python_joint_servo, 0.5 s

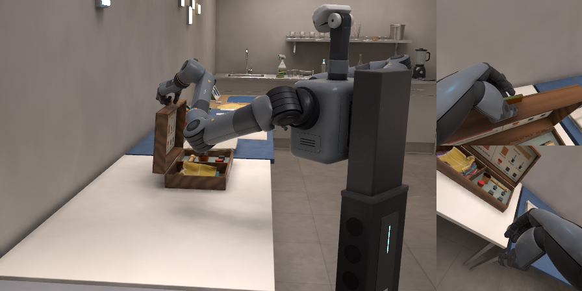R joints 32 110 -38 119 116 -39 -17, 516 -364 1021, 0 1 -100, 81 58 1, 35, tips 17 21 124, 26 73 125, 6 72 125, -13 40 67. L joints 55 34 -30 93 22 -81 97, 749 131 1155, 45 -47 -76, -74 -67 -3, 18, tips 16 -29 124, 25 -64 125, 6 -64 124, -13 -40 67. Torso joints 661. Base. Camera -875 1374 1415, 72 -67 -21, -68 -73 1
right.servo_j([0.562, 1.919, -0.670, 2.077, 2.020, -0.687, -0.297])
right.gripper.move(0.035)
right.move_thumb(0.017, 0.021, 0.124)
right.move_index(0.026, 0.073, 0.125)
right.move_middle(0.006, 0.072, 0.125)
right.move_ring(-0.013, 0.040, 0.067)
left.servo_j([0.966, 0.597, -0.519, 1.620, 0.392, -1.408, 1.695])
left.gripper.move(0.018)
left.move_thumb(0.016, -0.029, 0.124)
left.move_index(0.025, -0.064, 0.125)
left.move_middle(0.006, -0.064, 0.124)
left.move_ring(-0.013, -0.040, 0.067)
torso.move(0.661)
base.move(0.000, 0.000, 0.000)

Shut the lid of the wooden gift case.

right.servo_j([0.562, 1.921, -0.670, 2.077, 2.022, -0.686, -0.298])
right.move_thumb(0.017, 0.022, 0.124)
right.move_index(0.026, 0.072, 0.125)
right.move_ring(-0.013, 0.040, 0.066)
left.servo_j([0.939, 0.587, -0.579, 1.727, 0.290, -1.473, 1.738])
left.move_index(0.025, -0.063, 0.125)
left.move_middle(0.006, -0.064, 0.125)
base.move(0.000, 0.000, 0.001)
